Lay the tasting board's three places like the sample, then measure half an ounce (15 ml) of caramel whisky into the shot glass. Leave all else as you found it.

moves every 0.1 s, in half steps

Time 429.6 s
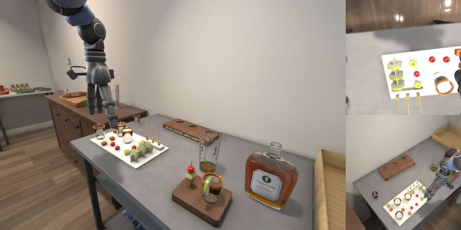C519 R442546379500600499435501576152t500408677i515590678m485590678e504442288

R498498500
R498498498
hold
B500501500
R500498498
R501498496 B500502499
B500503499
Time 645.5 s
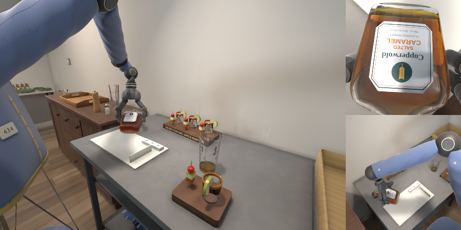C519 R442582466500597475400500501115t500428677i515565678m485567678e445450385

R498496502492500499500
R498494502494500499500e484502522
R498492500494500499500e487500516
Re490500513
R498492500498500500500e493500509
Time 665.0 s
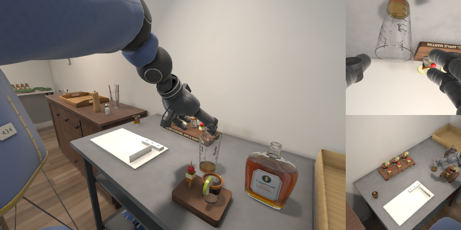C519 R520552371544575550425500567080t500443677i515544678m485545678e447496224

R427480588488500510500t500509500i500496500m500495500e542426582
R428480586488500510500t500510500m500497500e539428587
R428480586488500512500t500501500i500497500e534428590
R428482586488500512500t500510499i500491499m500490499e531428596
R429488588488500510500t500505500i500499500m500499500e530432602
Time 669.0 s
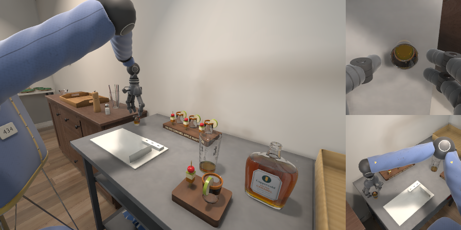C519 R443580493500600500429500571062t500457677i515541678m485541678e457466387

R498546500e513526508
R496538499
R496532499
R498520500
hold
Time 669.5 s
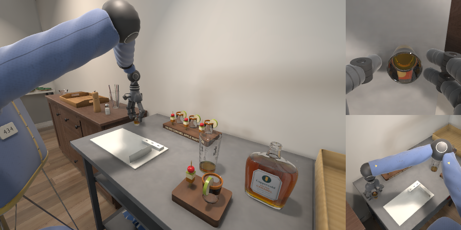C519 R443588493500600500429500571062t500457677i515541678m485541678e459471389

R498498500
Rt500504500i500496500m500496500
Rt500505500i500495500m500495500
Rt500505500i500495500m500495500
Rt500505500i500495500m500495500
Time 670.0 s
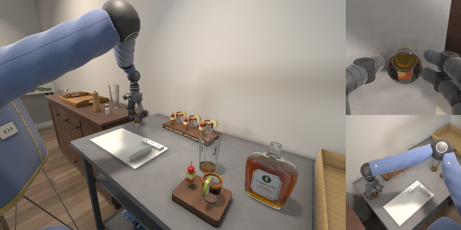C519 R443588493500600500429500571053t500462677i515537678m485537678e459471389

Rt500505500i500495500m500495500
Rt500505500i500495500m500495500
Rt500505500i500495500m500495500
Rt500505500i500495500m500495500
Rt500505500i500495500m500495500
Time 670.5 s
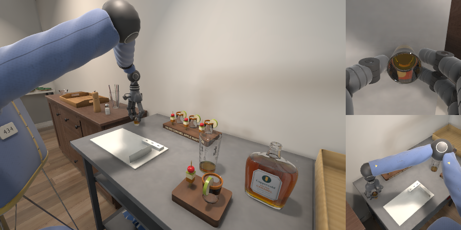C519 R443588493500600500429500571038t500469677i515530678m485530678e459471389

Rt500501500i500495500m500494500
Rt500502499i500499499m500498499
Rt500506498i500497499m500496498
Rt500511497i500495499m500494498
Rt500511497i500493498m500493498
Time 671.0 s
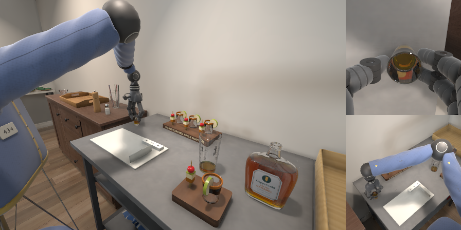C519 R443588493500600500429500571036t500470676i515528678m485529678e459471389

Rm500492498
hold
hold
R498478500
R501458496
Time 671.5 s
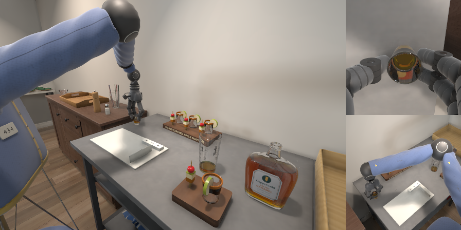C519 R443586493500600500429500570035t500471676i515528678m485529678e459471388

R508444487
R520444475
R539448458e506468450
R554454440500502500500e515470433
R565458425e522474423
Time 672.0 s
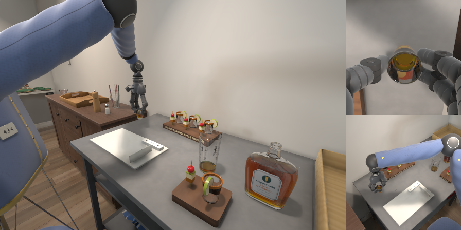C519 R452573483500600500430500571035t500471676i515528678m485529678e460462377

R569458422500502500500e511460419
R571458422e496450422
R569456422498502500500e496456422
R569456422e504472426
R571458420498502500500e508480426
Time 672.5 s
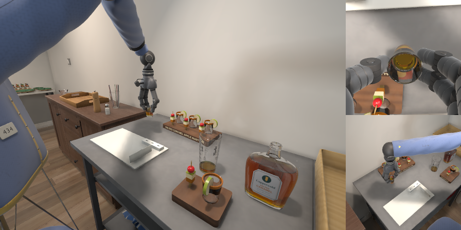C519 R471562462500600500431499572035t500471676i515528678m485529678e461452355

R573458421e503482428
R569458422498502498500e501484431
R569458424498504498500e498484435
R569458424e498484439
R571458422498502500500e495484442
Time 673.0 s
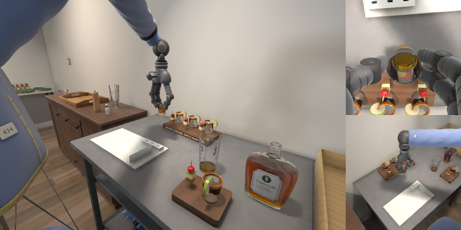C519 R490552440500600501432500574035t500471676i515528678m485529678e461447335

R569456422e492486446
R569458422498502500500e492488450
R571462422e493490454
R573466422498502498500e494492459
R573470421498502498500e494494461
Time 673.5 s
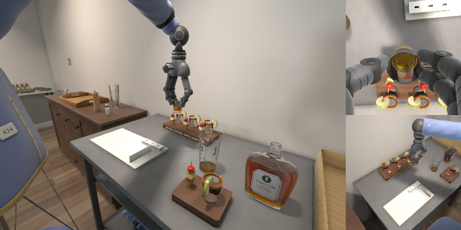C519 R510543419500600501433499575035t500471676i515528678m485529678e459444321

R569474422501504496500e497498453
R567478424505502493500e499502443
R567482426508500489500
R567486426510500485500
R564490427513502484500
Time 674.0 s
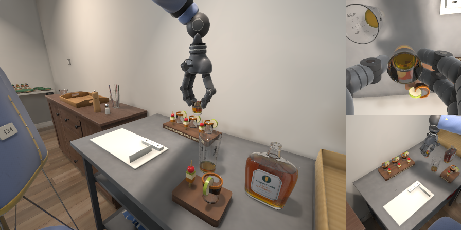C519 R528539399507599507434499575035t500471676i515528678m485529678e458445303

R564494429513502484500
R566496427513502484500
R566498427513500484500
R564500427513500484500
R564500429513502484500
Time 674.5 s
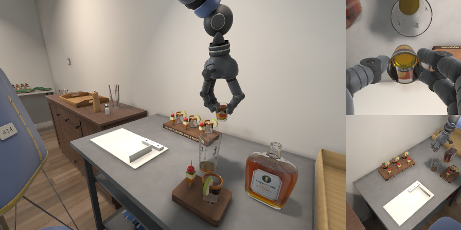C519 R547539380521596519435499576035t500471676i515528678m485529678e459453280

R564500427513502484500
R566500427513500484500e503554419
R566500427513500484500e509570418
R566502429513502484500e511578421
R564502427513502484500
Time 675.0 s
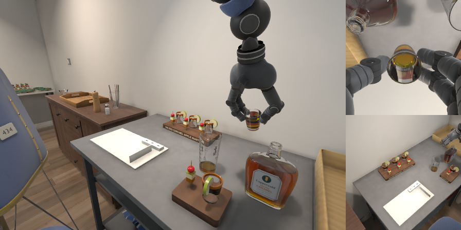C519 R565540361533590529435499576035t500471676i515528678m485529678e459467259

R560502430513502484500
R545506446513500484500
R530510464510500485500
R515512480510500485500
R506510489510500485500
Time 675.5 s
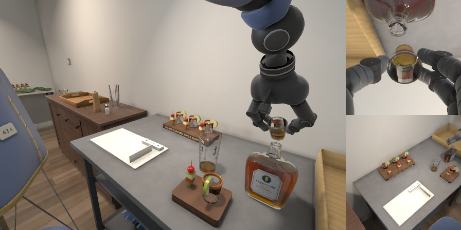C519 R575543350544582538435500576035t500471676i515528678m485529678e457479244

R502508490512500486500
R501508492512500486500e483538455
R501510492512500486500
R499510496510500487500
R499508494510500489500
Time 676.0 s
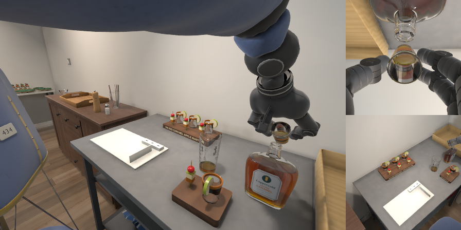C519 R576546348553572545435500576035t500471676i515528678m485529678e452488234

R498506498507500493500
hold
R498496502502500498500
hold
R496496499500500498500
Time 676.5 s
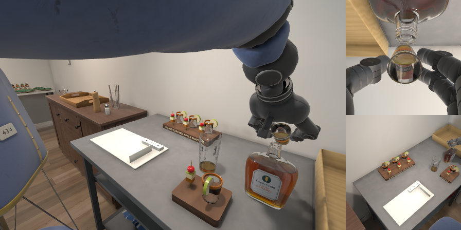C519 R576547347555569547435499576035t500471676i515528678m485529678e451492230

hold
R498496502
hold
hold
hold
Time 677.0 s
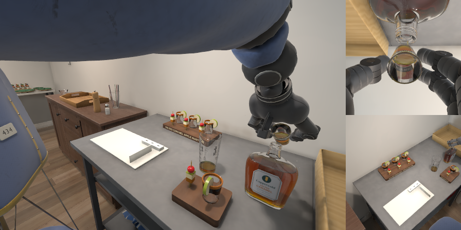C519 R576547347555569547435500576035t500471676i515528678m485529678e451492230

R498494502
R497494504
hold
hold
hold
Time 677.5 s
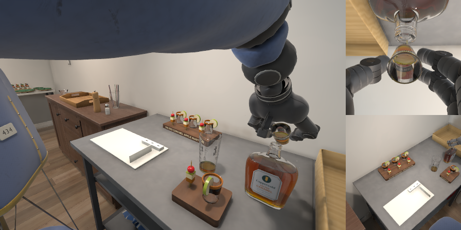C519 R577547348555569547435500576035t500471676i515528678m485529678e451492230

hold
hold
hold
hold
R496500499505500495500
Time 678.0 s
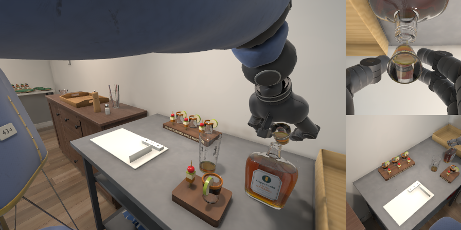C519 R577547348555569547435500576035t500471676i515528678m485529678e451492230

R496502497510500489500
R497502493512500486500
R494500497513500484500
R494500499512500486500
R494498501510498487500
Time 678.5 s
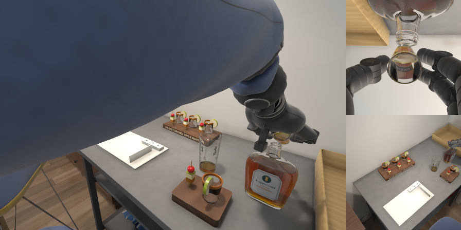C519 R576548347563557553435500576035t500471676i515528678m485529678e447501222

R496496501510498489500
R494498499510500489500
R496496499507500491500
R496496499505500493500
hold
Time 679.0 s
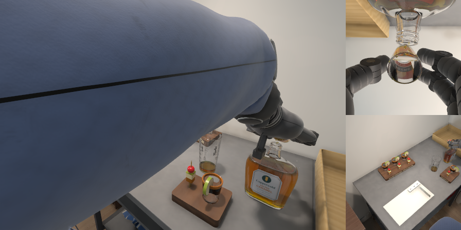C519 R576548347567549557435500576035t500471676i515528678m485529678e444507218

R496496501503500496500
hold
hold
hold
hold
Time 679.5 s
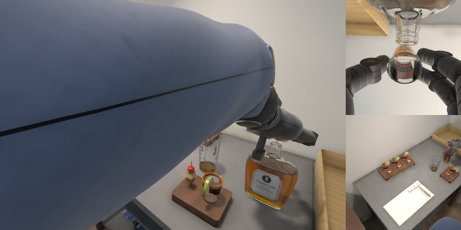C519 R576548347567547557435500576035t500471676i515528678m485529678e444508217

hold
hold
hold
hold
hold
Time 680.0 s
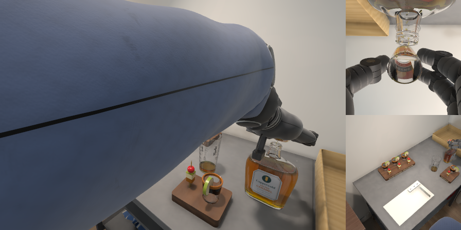C519 R576548347567547557435500576035t500471676i515528678m485529678e444508217

hold
hold
hold
hold
R498496502500500502500
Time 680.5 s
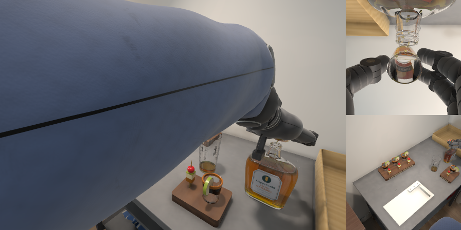C519 R576548347567548557435500576035t500471676i515528678m485529678e444508217

R500496502495500505500
R499496504492500511500e513472520
R499494506488500514500
R499492506485500516500
R499492504485500518500
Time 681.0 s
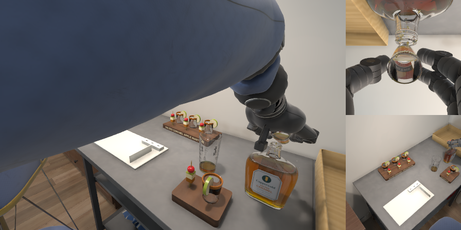C519 R576548347561560553435499576035t500471676i515528678m485529678e447500223

R499490504485500518500
R499490504486500514500
R497490506489502508500
R495494503495502505500
hold
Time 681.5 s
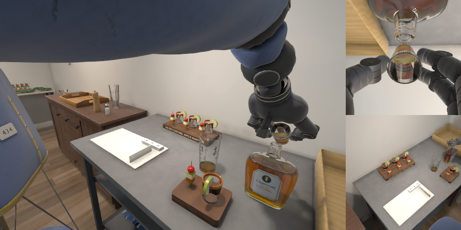C519 R576547348555569547435499576035t500471676i515528678m485529678e451492230

R498496500
R498496500498500500500
R498494502
hold
R498496502
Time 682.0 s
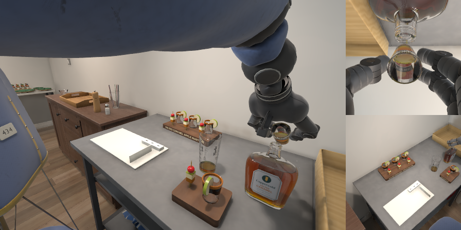C519 R576547348555570546435500576035t500471676i515528678m485529678e451492231

hold
hold
R498498500
hold
hold
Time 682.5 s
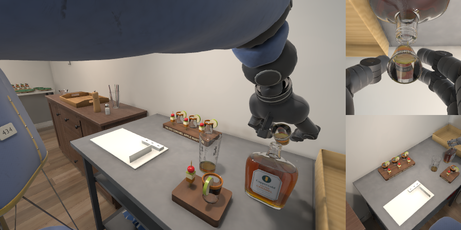C519 R577547347555570546435500576035t500471676i515528678m485529678e451492231

hold
hold
hold
hold
hold
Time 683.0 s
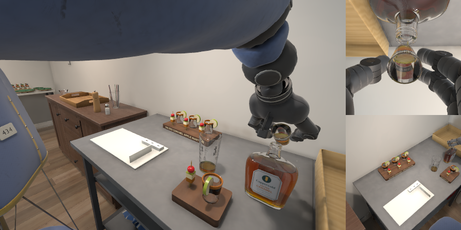C519 R577547347555570546435500576035t500471676i515528678m485529678e451492230

hold
R495490503498500502500
R495486505495500505500
R494482509492500511500
R494480511490500513500
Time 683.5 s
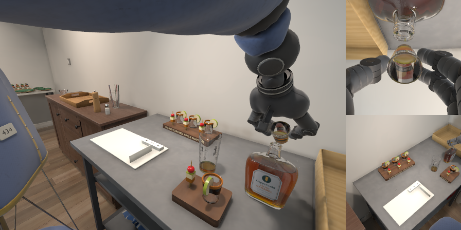C519 R576545348551574544435499576035t500471676i515528678m485529678e453489234

R494480511488500512500
R492482511488500512500e517460547
R492484511488500514500e515460547
R488482514488500514500e516462549
R473480530488500514500e518462553
